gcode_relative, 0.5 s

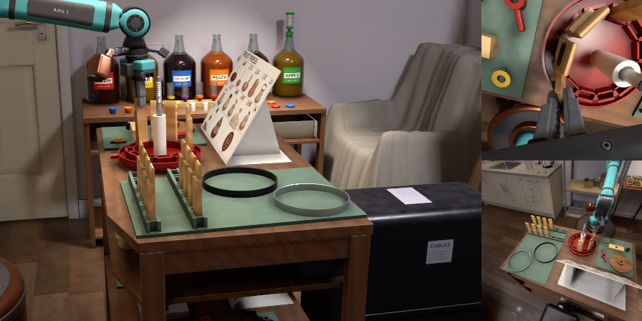R 645 -107 161, 3 -4 -100, 34 -94 5, 7. Camera 155 -1996 594, 37 88 -30, 92 -39 1

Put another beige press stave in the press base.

G91 G1 X4.0 Y-4.2 Z-10.0 A1.5 B1.4 C0.1 S0.0
